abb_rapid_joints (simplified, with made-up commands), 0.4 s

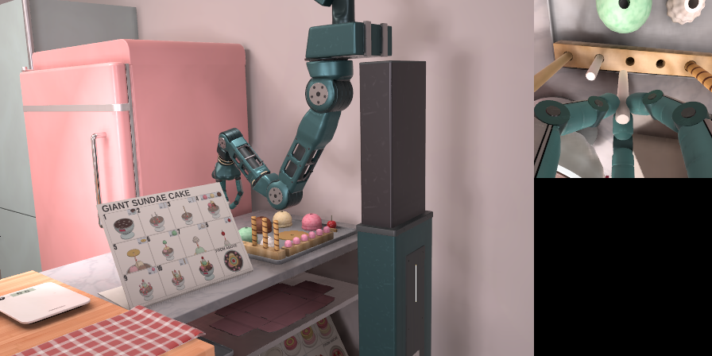R joints 0 24 111 -18 -98 -160, 521 -36 165, 0 -1 -100, -88 48 0, 6, tips 0 -12 151, 11 6 152, -8 5 152. Torso joints 751. Base. Camera -756 1314 563, 62 -76 -16, -78 -63 -4
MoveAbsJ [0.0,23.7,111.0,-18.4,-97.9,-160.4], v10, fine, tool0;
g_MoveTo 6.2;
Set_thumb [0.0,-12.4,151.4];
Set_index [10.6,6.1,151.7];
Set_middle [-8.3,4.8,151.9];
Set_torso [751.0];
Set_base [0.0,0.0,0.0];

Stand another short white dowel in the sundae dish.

MoveAbsJ [-6.1,38.3,103.7,-24.1,-106.8,-160.9], v300, fine, tool0;
g_MoveTo 0.0;
Set_thumb [0.0,-1.5,145.4];
Set_index [-4.5,-2.4,141.8];
Set_middle [7.4,-4.3,142.0];
Set_base [0.2,0.0,0.0];
